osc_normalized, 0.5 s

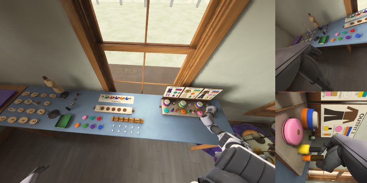R 79 -853 72, -48 -69 -55, 70 -67 25, 7, tips 14 31 124, 22 61 125, 5 45 63, -12 43 55, -28 40 51. L 430 400 239, 0 0 -100, -100 0 0, 96, tips 15 12 123, 26 -105 124, 5 -106 125, -16 -106 122, -40 -102 103. Base. Camera 219 -43 908, 47 -35 -81, -59 -81 0

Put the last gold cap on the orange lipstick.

[-0.001, 0.000, 0.009, 0.000, 0.000, 0.000, 0.76, -0.004, -0.046, 0.007, 0.004, 0.050, 0.008, 0.000, 0.000, 0.000, 0.000, 0.000, 0.000, 0.000, 0.000, 0.000, 0.000, 0.000, 0.000, 0.000, 0.000, 0.000, -1.00, 0.000, 0.000, 0.000, 0.000, 0.000, 0.000, 0.000, 0.000, 0.000, 0.000, 0.000, 0.000, 0.000, 0.000, 0.000, 0.000, 0.000, 0.000]
